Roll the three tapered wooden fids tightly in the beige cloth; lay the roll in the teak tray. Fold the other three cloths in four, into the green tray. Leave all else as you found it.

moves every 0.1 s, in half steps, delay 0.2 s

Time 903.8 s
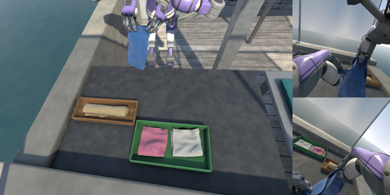C558 R467624435497597475468476408000t513541625i526548625m502551627r487547622e413604504 L486634447431563464474526593001t516458622i521442624m504442624r488444622e584635483

Li498514495r500501500
Lt502479491m501505498r500501500
Li498515494
Li499516494r500501500
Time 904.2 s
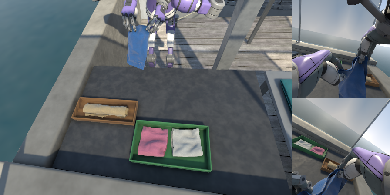C558 R467624435497597475468476408000t513541625i526548625m502551627r487547622e413604504 L486634447431563464474526593000t516458622i521442625m504442624r488445622e584635483

Lm500506498r500501500
Lt503479490
Lr500501500
Lt502478489i499517493
hold
R504502504498498496500 L506498498498502498500
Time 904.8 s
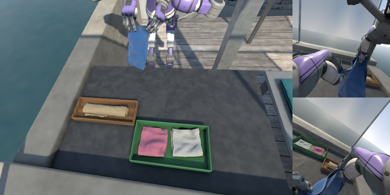C558 R467624435497597475468476408000t513541625i526548625m502551627r487547622e413604504 L486634447431563464474526593000t516457623i521442625m504442624r488446622e584635483

R507504509496496494500 L512498499498504496500
R511506511495492492500 L518498497496506496500
R515506513493490487500 L524496498496510494500
R515508513493490487500 L526496498496510494500
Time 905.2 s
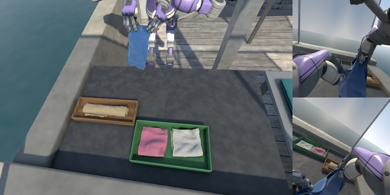C558 R468624435499597474469475408000t513541625i526548625m502551627r487547622e412605505 L487634447431563464476527593000t516457623i521442625m504442624r488447622e586634484

R515508515491488487500 L526496496496510494500
R517508515491488487500 L526498496496510494500
R517510515493490485500 L526498496494510494500
R515508513493490485500 L526498498496510494500
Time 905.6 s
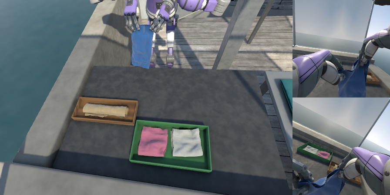C558 R472626438510594469474472408000t513541625i526548625m502551627r487547622e407609507 L492633447432566467484530594000t516457623i521442625m504442624r488447622e593633487

R515508513493488487500 L526498496496510494500e534486524
R515508515493488487500 L524496496496508494500
R515510515493490487500 L524498498496508494500
R515510513491490487500 L524498498496510494500
